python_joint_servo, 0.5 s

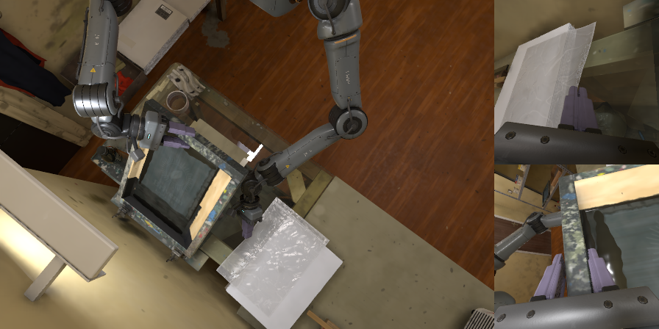R joints 93 -3 -93 40 -69 65 -102, 532 141 1113, -47 74 -47, 71 0 -71, 36. L joints 33 46 -56 78 4 -55 -148, 654 444 817, 68 45 -58, -4 -77 -64, 2. Torso joints 420. Base. Camera 603 404 1967, -13 -10 -99, -61 80 0
right.servo_j([1.630, -0.054, -1.630, 0.690, -1.201, 1.131, -1.785])
right.gripper.move(0.036)
left.servo_j([0.584, 0.808, -0.977, 1.366, 0.061, -0.956, -2.586])
left.gripper.move(0.002)
torso.move(0.420)
base.move(0.000, 0.000, 0.000)

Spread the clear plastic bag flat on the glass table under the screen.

right.servo_j([1.633, -0.060, -1.639, 0.682, -1.196, 1.143, -1.783])
right.gripper.move(0.000)
left.servo_j([0.613, 0.787, -1.241, 1.552, 0.342, -1.205, -2.608])
left.gripper.move(0.000)
